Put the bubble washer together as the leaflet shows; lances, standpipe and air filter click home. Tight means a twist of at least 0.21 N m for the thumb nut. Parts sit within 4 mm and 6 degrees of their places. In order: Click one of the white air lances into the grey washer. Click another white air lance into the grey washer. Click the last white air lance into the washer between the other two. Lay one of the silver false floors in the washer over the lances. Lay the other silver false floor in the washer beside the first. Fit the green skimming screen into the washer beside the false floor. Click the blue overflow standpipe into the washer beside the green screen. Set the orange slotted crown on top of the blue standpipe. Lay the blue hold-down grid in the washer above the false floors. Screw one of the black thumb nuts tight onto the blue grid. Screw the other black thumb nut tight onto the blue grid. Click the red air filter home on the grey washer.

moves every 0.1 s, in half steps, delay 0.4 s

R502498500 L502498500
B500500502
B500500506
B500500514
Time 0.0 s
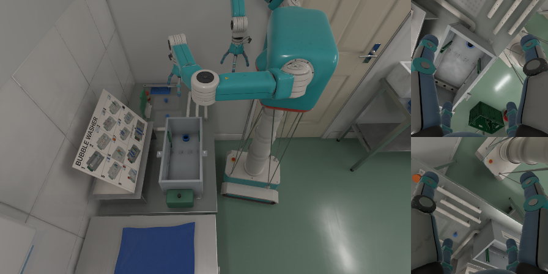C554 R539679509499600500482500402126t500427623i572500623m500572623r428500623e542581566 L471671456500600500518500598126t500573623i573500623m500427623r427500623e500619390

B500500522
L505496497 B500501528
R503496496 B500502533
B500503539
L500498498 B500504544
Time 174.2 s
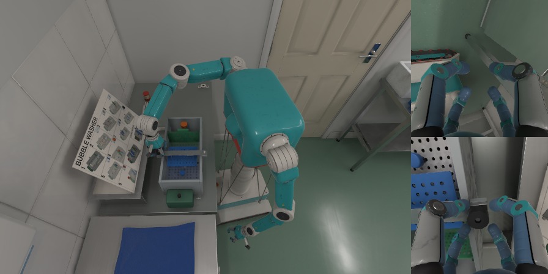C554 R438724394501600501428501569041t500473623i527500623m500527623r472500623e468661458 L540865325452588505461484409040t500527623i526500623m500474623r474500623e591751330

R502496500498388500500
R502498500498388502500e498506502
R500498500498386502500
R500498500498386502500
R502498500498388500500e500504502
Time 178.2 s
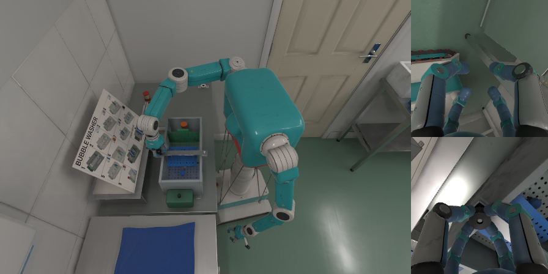C554 R439724394501600501598499482022t500483621i517500621m500519622r481500622e466667460 L540865325452588505461484409040t500527623i526500623m500474623r474500623e591751330

R498494498502610500500e503492496
R498494498500590500500
R496494497500570500500
R496494497500560498500
R496494497500556500500
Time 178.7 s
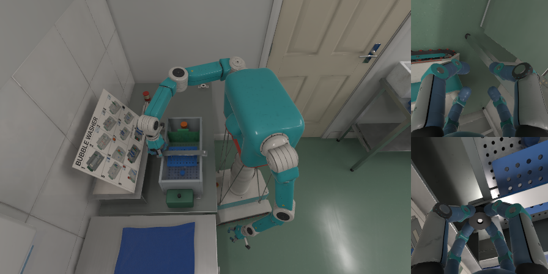C554 R439724394501600501534501406022t500483621i517500621m500519622r482500621e466666460 L540865325452588505461484409040t500527623i526500623m500474623r474500623e591751330

R496494499502556500500e503490494
R496494499502556500500
R496494499500556500500
R496494499500554500500
R496494499500542500500
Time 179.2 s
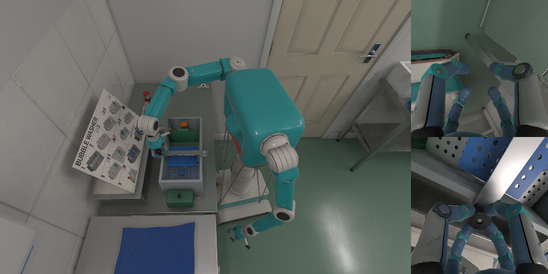C554 R439724394501600501468501405022t500483621i517500621m500519621r482500621e466665460 L540865325452588505461484409040t500527623i526500623m500474623r474500623e591751329

R496494499500528500500
R500498500500496500500
hold
hold
hold
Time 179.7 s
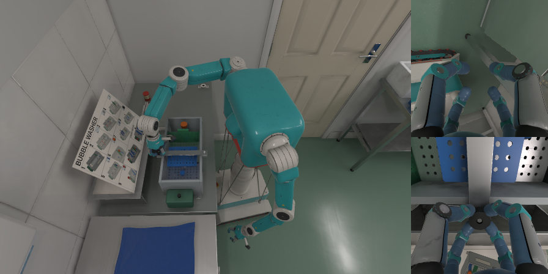C554 R439724394501600501428501430022t500483621i517500621m500519621r482500621e467664459 L540865325452588505461484409040t500527623i526500623m500474623r474500623e591751330

hold
R500498500500506500500
R500498500500514500500
R500498500500520500500
R500498500500520500500m500462468r538500470
R500498500500514500500
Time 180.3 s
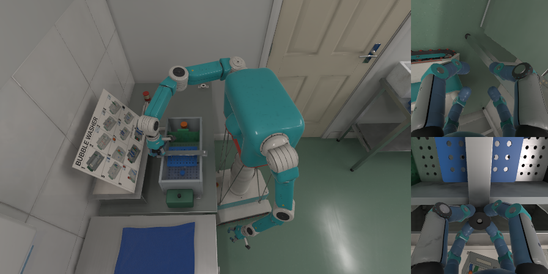C554 R439724394501600501429501429022t500483621i517500621m500519621r482500621e467664459 L540865325452588505461484409040t500527623i526500623m500474623r474500623e591751330

hold
hold
Rt500521487i470500479m500469478r531500479
Rt500507497i488500495m500488495r512500495
Rt500499500i501500500m500501500r499500500
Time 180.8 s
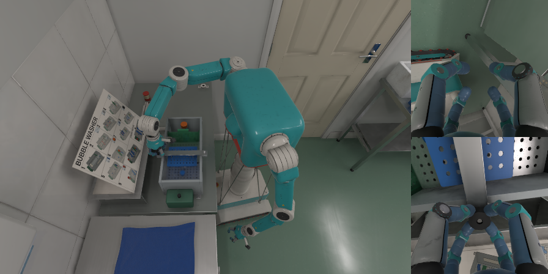C554 R439724394501600501421501439022t500483621i517500621m500519621r482500621e467664459 L540865325452588505461484409040t500527623i526500623m500474623r474500623e591751330

Rt500498500i502500500m500502500r498500500
Rt500497500i503500500m500503500r498500500
Rt500497500i503500500m500503500r497500500
Rt500493501i507500501m500506501r494500501
Ri507500501m500506501r494500501
Rt500495501r495500501
hold
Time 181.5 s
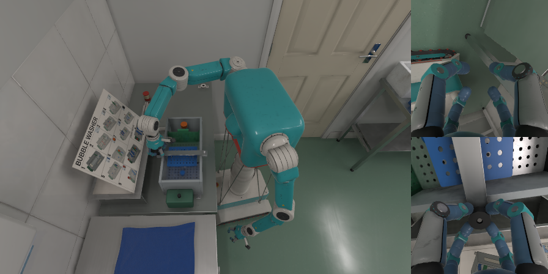C554 R439724394501600501420501440029t500479622i521500622m500522622r479500622e467664459 L540865325452588505461484409040t500527623i526500623m500474623r474500623e591751330

hold
R502496500t500499500r499500500
hold
Rm500501500
R500496500
hold
R502496500
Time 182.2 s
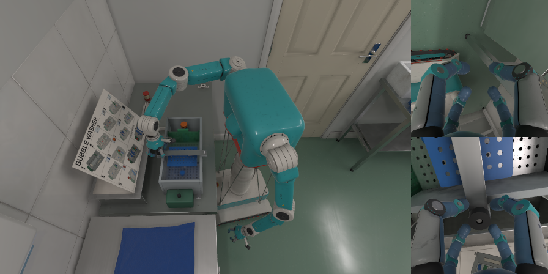C554 R439724394501600501420501441042t500472623i528500623m500528623r472500623e467664459 L540865325452588505461484409040t500527623i526500623m500474623r474500623e591751330

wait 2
R500480500
R500464500
R502460500498500502500
R502470502
R502480502
hold
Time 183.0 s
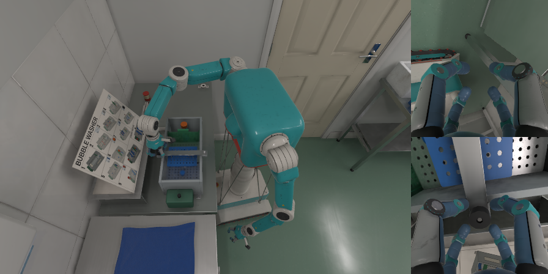C554 R439724394501600501420501441043t500472623i528500623m500529623r472500623e467664459 L540865325452588505461484409040t500527623i526500623m500474623r474500623e591751330

hold
hold
B500500503
B498500511
B496500525
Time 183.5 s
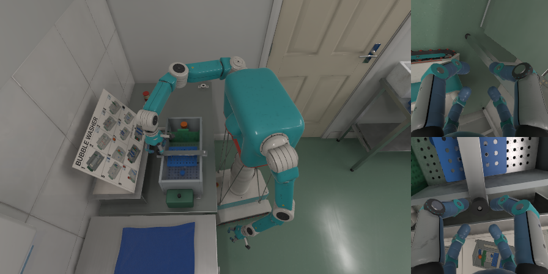C554 R439716394500600500420500441043t500472623i528500623m500529623r472500623e467660460 L540865325452588505461484409040t500527623i526500623m500474623r474500623e591751330

R504496499 B494500538
L504498499 B492501549
R500498498 B491502559
R500498498 B490503568
B489505576
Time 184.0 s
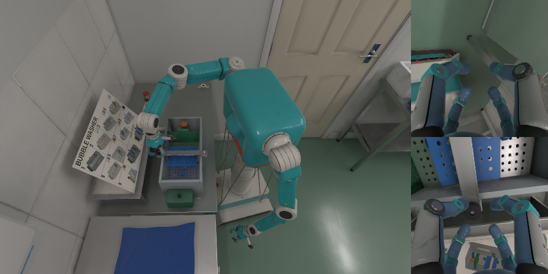C554 R442716389500600500422500437043t500472623i528500623m500529623r472500623e466660458 L546865325452588503465484408040t500527623i526500623m500474623r474500623e594751331

B488506582
L502496500 B488508587
R502498500 B488510590
B489512590
B491513589
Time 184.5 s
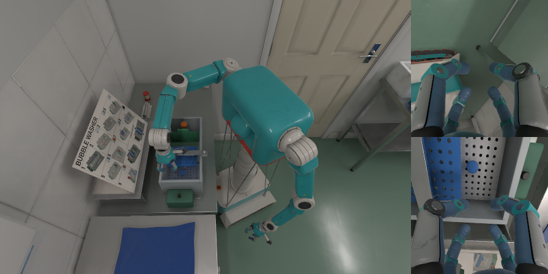C554 R456716367500600500437500422043t500472623i528500623m500529623r472500623e467661441 L572865326453588493485484403040t500527623i526500623m500474623r474500623e616751343

B493515583
B495517570
R498498500 L498498500 B496518554
B497520539
R498498500 L498498498 B499521523
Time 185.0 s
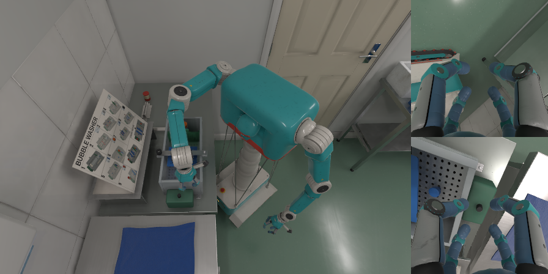C554 R480716346500600500459500409043t500472623i528500623m500529623r472500623e471661420 L602865336456588481510484402040t500527623i526500623m500474623r474500623e641751363

R498498502
hold
L498498500
R501496504
hold
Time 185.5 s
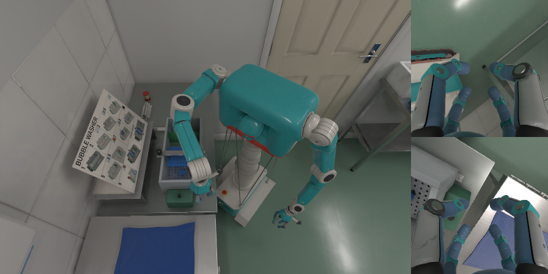C554 R493716335500600500472500404043t500472623i528500623m500529623r472500623e475661405 L616865343459588475524484404040t500527623i526500623m500474623r474500623e652751377

hold
hold
hold
hold
L500496500
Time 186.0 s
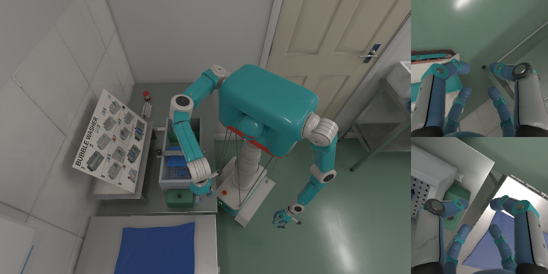C554 R492717335500600500472500404043t500472623i528500623m500529623r472500623e474660405 L615866342459588475524484404040t500527623i526500623m500474623r474500623e652751377

R493492517500498500500 L500498500 B500500500
R482484548500492500500
R468474582500486502500
R457466608500482502500
R451462620500480502500e415466597 L500496502
